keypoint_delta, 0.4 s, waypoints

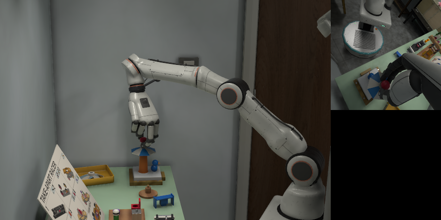R -82 649 1928, -18 94 28, 49 34 -80, 22, tips 21 47 176, 34 89 178, 9 91 178, -14 61 79, -31 60 72. Camera 1581, 0 26 96, 100 -1 0

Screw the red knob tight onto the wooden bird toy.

R516498514447495466497505478t500490500i500507500m500507500r500498505l500498504
